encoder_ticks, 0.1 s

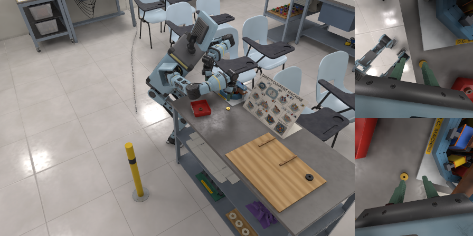R joints 137 40 -87 90 -82 100 -124, 574 -228 91, 0 0 -100, 8 100 0, 44. L joints 149 3 -91 114 110 -81 142, 325 -60 72, 0 0 -100, 54 -84 0, 44. Torso joints 253. Base. Camera 956 -1867 1395, -34 66 -67, 91 42 -4
3609,2503,1055,3070,1117,3183,632,44,3738,2079,1012,3342,3305,1122,3662,44,253,0,0,2048

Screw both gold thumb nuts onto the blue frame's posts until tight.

3575,2546,1048,3075,1089,3157,569,44,3718,2013,995,3278,3279,1137,3663,44,253,0,0,2048
